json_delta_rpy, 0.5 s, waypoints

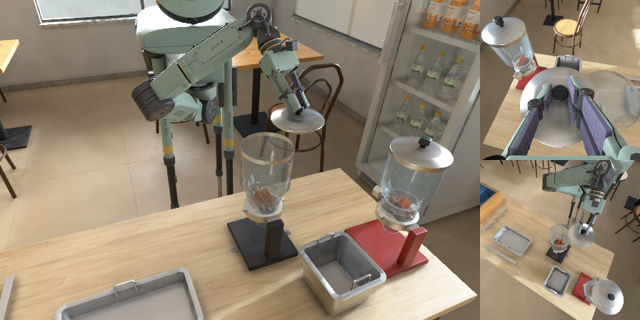R 673 203 1189, 68 25 -69, 33 -94 -2, 25. Camera 1397 -135 1554, -80 20 -57, 24 97 1

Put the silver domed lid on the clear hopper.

{"arm": {"position": {"x": 45.3, "y": -81.2, "z": -6.9}, "rotation": {"roll": -0.2, "pitch": -0.3, "yaw": 0.1}, "grip": 0.01}}
